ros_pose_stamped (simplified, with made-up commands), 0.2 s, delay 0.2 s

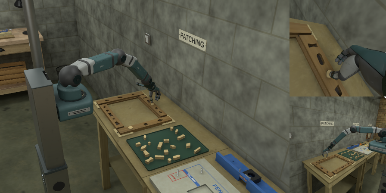R 720 296 54, -1 2 -100, 93 37 0, 37, tips 15 21 124, 21 73 125, 5 73 125. Base. Camera -255 -1377 1073, 42 78 -46, 88 -47 0
pose: {position: {x: 0.7198, y: 0.2964, z: 0.0536}, orientation: {x: -0.563, y: -0.826, z: -0.005, w: 0.008}}
gripper: {position: 0.0368}
thumb: {thumb_x: 0.0150, thumb_y: 0.0210, thumb_z: 0.1244}
index: {index_x: 0.0211, index_y: 0.0730, index_z: 0.1250}
middle: {middle_x: 0.0045, middle_y: 0.0726, middle_z: 0.1253}
base: {forward: 0.0000, left: 0.0000, turn_left: 0.000}

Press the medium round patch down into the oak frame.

pose: {position: {x: 0.7257, y: 0.2971, z: 0.0418}, orientation: {x: -0.563, y: -0.826, z: -0.005, w: 0.008}}
gripper: {position: 0.0371}
thumb: {thumb_x: 0.0149, thumb_y: 0.0211, thumb_z: 0.1244}
middle: {middle_x: 0.0046, middle_y: 0.0735, middle_z: 0.1253}
base: {forward: 0.0000, left: 0.0000, turn_left: 0.001}
